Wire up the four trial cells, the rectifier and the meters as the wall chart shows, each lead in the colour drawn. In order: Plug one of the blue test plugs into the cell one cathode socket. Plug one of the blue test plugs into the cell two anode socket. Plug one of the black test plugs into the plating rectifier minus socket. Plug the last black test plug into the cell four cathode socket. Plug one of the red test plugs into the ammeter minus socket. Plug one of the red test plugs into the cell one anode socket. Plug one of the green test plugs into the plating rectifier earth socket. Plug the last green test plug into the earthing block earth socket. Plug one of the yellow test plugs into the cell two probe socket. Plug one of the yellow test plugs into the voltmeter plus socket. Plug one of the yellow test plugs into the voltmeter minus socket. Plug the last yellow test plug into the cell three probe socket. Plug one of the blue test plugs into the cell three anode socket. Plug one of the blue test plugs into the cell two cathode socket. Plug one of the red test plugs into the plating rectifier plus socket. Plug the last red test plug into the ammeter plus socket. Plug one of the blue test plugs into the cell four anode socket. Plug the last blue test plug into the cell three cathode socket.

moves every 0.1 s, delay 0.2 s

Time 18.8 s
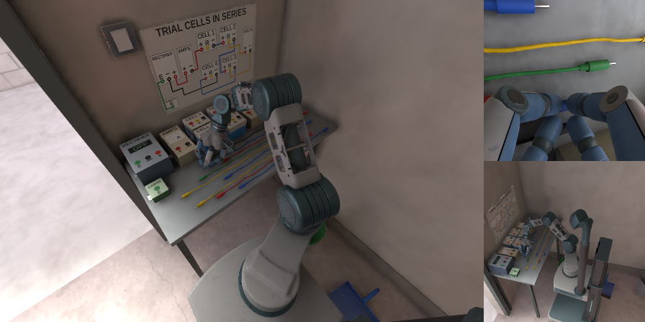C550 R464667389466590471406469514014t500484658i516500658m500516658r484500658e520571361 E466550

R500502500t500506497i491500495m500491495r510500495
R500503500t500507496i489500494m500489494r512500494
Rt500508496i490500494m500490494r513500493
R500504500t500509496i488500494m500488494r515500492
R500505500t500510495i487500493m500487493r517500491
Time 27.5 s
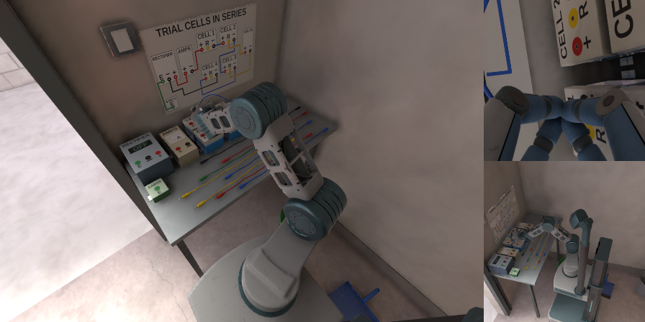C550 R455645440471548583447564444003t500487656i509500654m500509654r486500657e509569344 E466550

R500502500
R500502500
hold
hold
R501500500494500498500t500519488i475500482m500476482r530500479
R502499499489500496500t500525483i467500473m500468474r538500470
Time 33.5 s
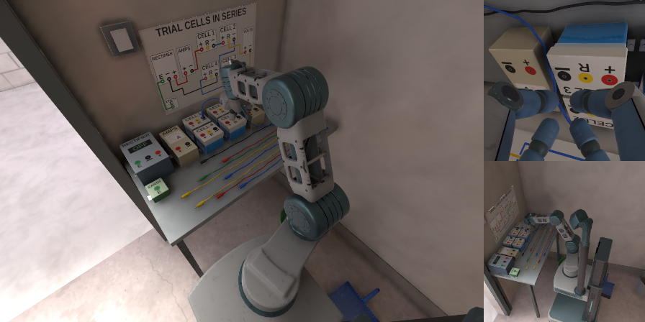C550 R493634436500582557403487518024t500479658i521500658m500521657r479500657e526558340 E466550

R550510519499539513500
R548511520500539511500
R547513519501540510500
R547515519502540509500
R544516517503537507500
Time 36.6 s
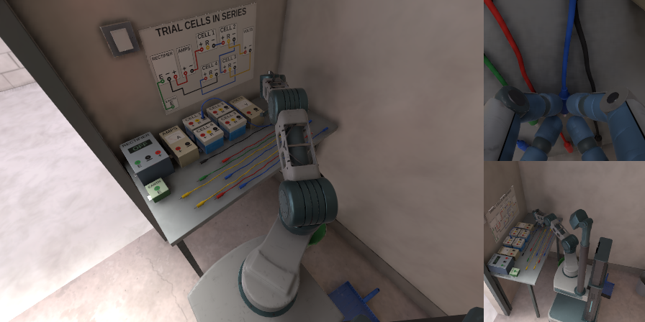C550 R554668463533589531526459588013t500484657i516500657m500516657r484500657e532588375 E466550

R500502500t500509496i487500493m500489494r511500494
R500503500t500510495i485500492m500488493r512500493
R500504500t500511494i483500490m500487492r513500492
R500505500t500512494i481500489m500486492r514500492
hold
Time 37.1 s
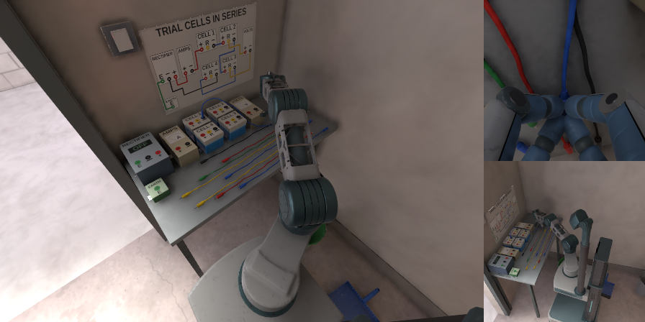C550 R553668463533589532526459587005t500487656i514500656m500510654r490500654e532589376 E466550

hold
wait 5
R500503500
R500500499
R501497499
R501494499
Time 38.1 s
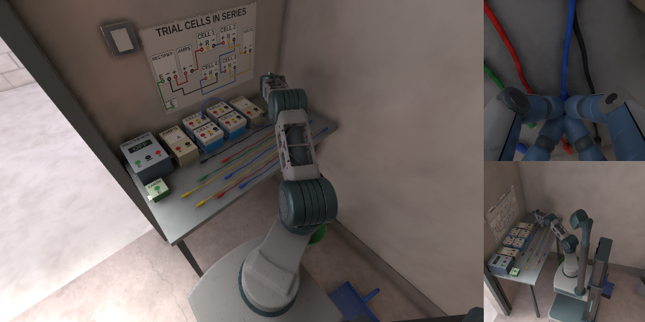C550 R553668463533589532526459587004t500487656i513500656m500510654r490500654e532589376 E466550

R501493499500500499500
hold
hold
hold
hold
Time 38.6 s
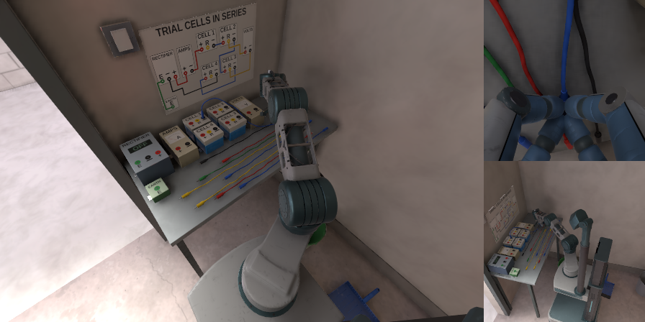C550 R554666463534589531526459588004t500487656i514500656m500510654r491500654e531587375 E466550

hold
R500492499t500519487i470500479m500475482r525500482
R500484498500500501500t500529478i458500463m500463467r537500467
R500475496501501503500i457500462m500463466r537500466
R499469495501502504500t500529478r537500466e506486489
R495462492502503507500e509482484
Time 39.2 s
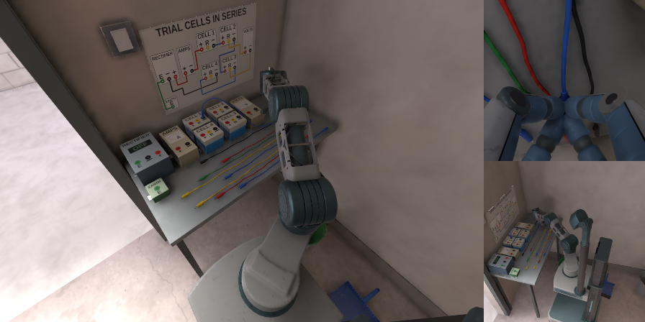C550 R554663462533589532526459588002t500487656i513500656m500508654r492500654e531586374 E466550

R489456490503504511500e511476480
R485450487504506515500e514473477
R482446485504507517500e516476474
R480445484504508519500
R478446483503508520500
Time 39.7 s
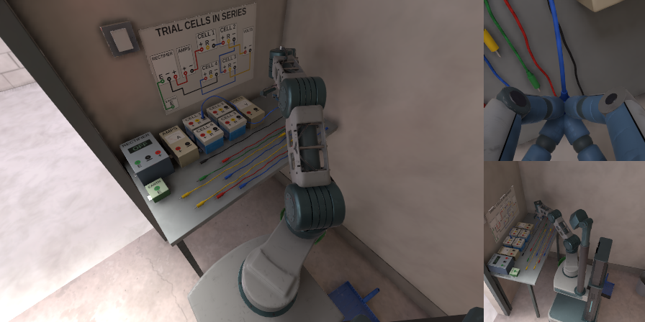C550 R549642458521592534538460583002t500488656i513500656m500508653r492500654e537574365 E466550

R474450481503509521500
R470454477502509523500
R465462471502509524500
R461472466501509524500
R454486464500508524500
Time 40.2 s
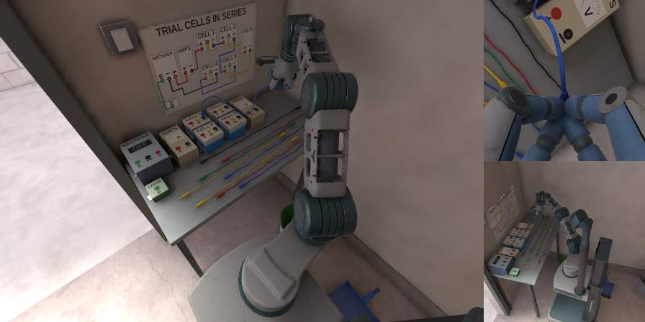C550 R536615448493592539563474573002t500488656i513500656m500508653r492500654e546565352 E466550

R450498466499507524500
R447509477498507525500
R446517490497508526500e501501494
R447524506497508525500e498510510
R451528518497507524500e494515524
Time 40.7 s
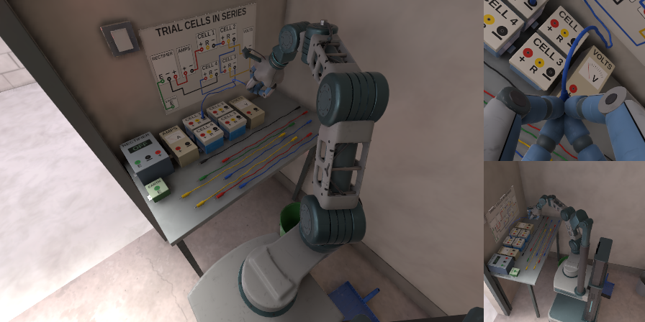C550 R509609432460581543579507560002t500488656i513500656m500508653r492500654e550556336 E466550

R454532527496506523500
R458533532496505522500
R463532531497504520500
R468531527497504517500
R473530522497503514500
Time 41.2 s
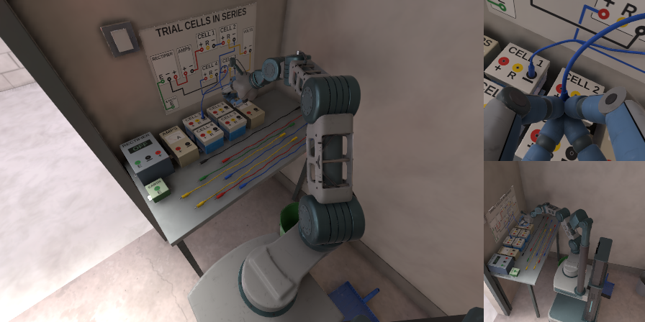C550 R484624442435563543575544549002t500487656i513500656m500508653r492500654e546565348 E466550

R479528517498502512500
R485526512499502509500
R490523507499501506500
R493519504499501503500
R496514503500501502500
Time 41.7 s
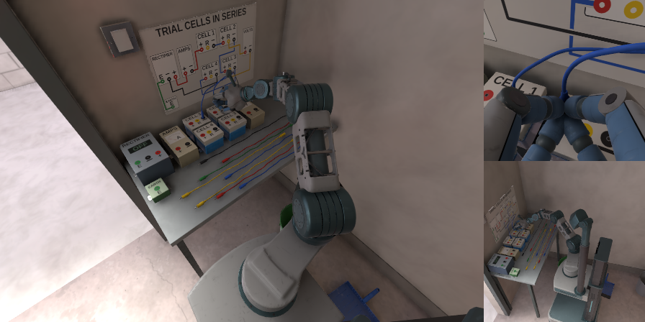C550 R472637451426551543567560544002t500487656i513500656m500508653r492500654e541578363 E466550

R498507501
hold
hold
hold
hold
hold
